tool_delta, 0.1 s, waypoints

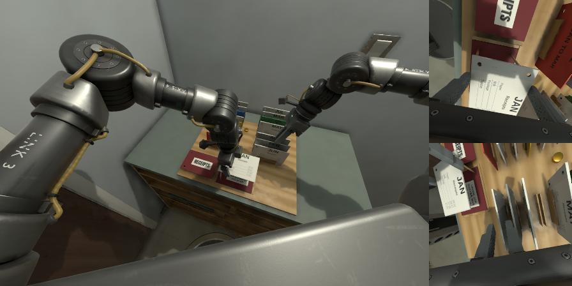R 263 446 381, -36 93 -8, 33 20 92, 20. L 69 497 306, 18 98 12, 33 -17 93, 104. Base. Camera 611, 0 78 63, 100 0 0

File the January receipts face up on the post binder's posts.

R483510501490500497500 L500496507510500499490 B500500500
